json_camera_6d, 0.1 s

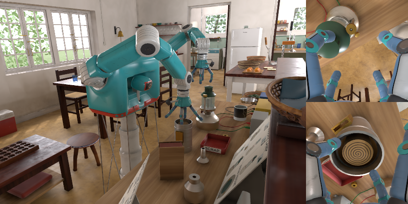R 157 89 1098, 5 96 29, 31 -29 90, 69, tips 0 -41 123, 91 0 113, 0 41 123, -91 0 113. L 295 -131 1291, 4 95 29, -31 29 -90, 89, tips 0 51 123, 51 0 123, 0 -51 123, -51 0 123. Base. Camera 587, -4 -96 -29
{"right": {"position": [0.157, 0.089, 1.098], "rotation": [-0.948, -0.049, 0.314, 0.315, -0.291, 0.904], "gripper": 0.069, "thumb": [0.000, -0.041, 0.123], "index": [0.091, 0.000, 0.113], "middle": [0.000, 0.041, 0.123], "ring": [-0.091, 0.000, 0.113]}, "left": {"position": [0.295, -0.131, 1.291], "rotation": [0.950, 0.056, -0.307, -0.310, 0.292, -0.905], "gripper": 0.089, "thumb": [0.000, 0.051, 0.123], "index": [0.051, 0.000, 0.123], "middle": [0.000, -0.051, 0.123], "ring": [-0.051, 0.000, 0.123]}, "base": [0.000, 0.000, 0.000]}

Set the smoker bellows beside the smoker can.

{"right": {"position": [0.156, 0.076, 1.094], "rotation": [-0.948, -0.049, 0.314, 0.314, -0.291, 0.904], "gripper": 0.070, "thumb": [0.000, -0.041, 0.124], "index": [0.095, 0.000, 0.109], "middle": [0.000, 0.041, 0.123], "ring": [-0.095, 0.000, 0.109]}, "left": {"position": [0.295, -0.131, 1.291], "rotation": [0.950, 0.056, -0.307, -0.310, 0.292, -0.905], "gripper": 0.089, "thumb": [0.000, 0.051, 0.123], "index": [0.051, 0.000, 0.123], "middle": [0.000, -0.051, 0.123], "ring": [-0.051, 0.000, 0.123]}, "base": [0.000, 0.000, 0.000]}
